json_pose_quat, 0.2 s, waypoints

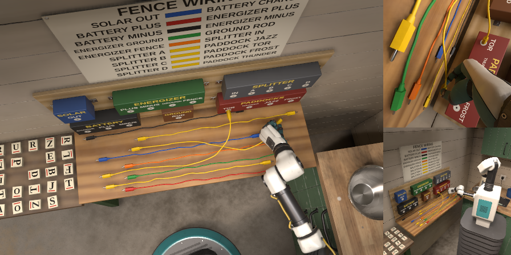R 503 -512 52, 50 -69 -52, 74 66 -16, 3, tips 15 35 123, 16 60 125, 7 45 63, -10 43 56, -22 42 51. Base. Camera 288 -89 1293, 25 -10 -96, -37 -93 0
{"arm": {"position": [0.503, -0.512, 0.052], "rotation": [0.414, 0.320, 0.810, -0.263], "gripper": 0.003, "thumb": [0.015, 0.035, 0.123], "index": [0.016, 0.060, 0.125], "middle": [0.007, 0.045, 0.063], "ring": [-0.010, 0.043, 0.056], "little": [-0.022, 0.042, 0.051]}, "base": [0.000, 0.000, 0.000]}

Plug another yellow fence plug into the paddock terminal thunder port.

{"arm": {"position": [0.496, -0.491, 0.061], "rotation": [0.422, 0.259, 0.840, -0.222], "gripper": 0.000, "thumb": [0.015, 0.041, 0.121], "index": [0.016, 0.055, 0.123], "middle": [0.007, 0.044, 0.063], "ring": [-0.010, 0.043, 0.055], "little": [-0.021, 0.041, 0.051]}}
